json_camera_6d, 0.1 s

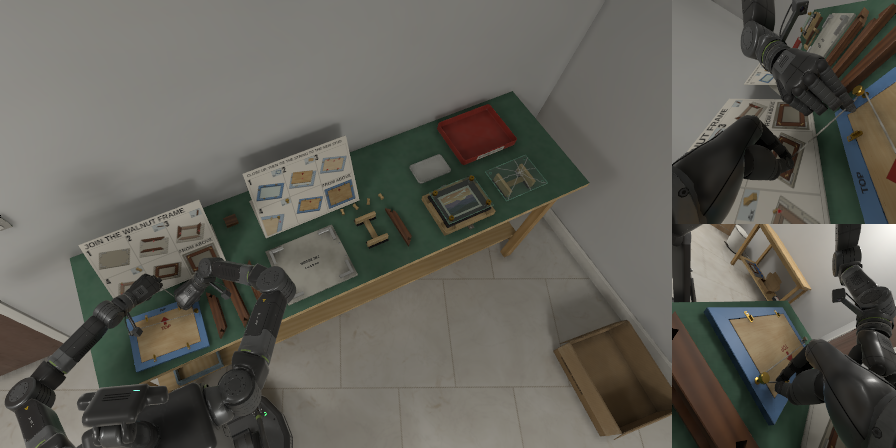R -537 299 1717, -28 43 86, -68 55 -49, 0, tips 15 42 125, 17 51 126, 6 44 66, -10 40 59, -21 39 53. L -639 222 1696, 0 -7 100, -77 64 4, 0, tips 15 -41 125, 17 -50 125, 6 -45 63, -10 -43 56, -22 -42 51. Base. Camera 1709, 1 -46 -89
{"right": {"position": [-0.537, 0.299, 1.717], "rotation": [0.681, 0.720, -0.133, -0.676, 0.549, -0.492], "gripper": 0.000, "thumb": [0.015, 0.042, 0.125], "index": [0.017, 0.051, 0.126], "middle": [0.006, 0.044, 0.066], "ring": [-0.010, 0.040, 0.059], "little": [-0.021, 0.039, 0.053]}, "left": {"position": [-0.639, 0.222, 1.696], "rotation": [0.637, 0.769, 0.054, -0.771, 0.636, 0.041], "gripper": 0.000, "thumb": [0.015, -0.041, 0.125], "index": [0.017, -0.050, 0.125], "middle": [0.006, -0.045, 0.063], "ring": [-0.010, -0.043, 0.056], "little": [-0.022, -0.042, 0.051]}, "base": [0.000, 0.000, 0.000]}

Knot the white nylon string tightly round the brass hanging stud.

{"right": {"position": [-0.534, 0.297, 1.718], "rotation": [0.636, 0.754, -0.163, -0.716, 0.499, -0.487], "gripper": 0.000, "thumb": [0.016, 0.054, 0.120], "index": [0.019, 0.039, 0.121], "middle": [0.006, 0.044, 0.063], "ring": [-0.010, 0.040, 0.058], "little": [-0.021, 0.040, 0.053]}, "left": {"position": [-0.633, 0.222, 1.695], "rotation": [0.623, 0.780, 0.056, -0.783, 0.621, 0.046], "gripper": 0.000, "thumb": [0.016, -0.056, 0.120], "index": [0.019, -0.039, 0.121], "middle": [0.006, -0.045, 0.063], "ring": [-0.010, -0.043, 0.056], "little": [-0.021, -0.041, 0.051]}, "base": [0.000, 0.000, 0.000]}
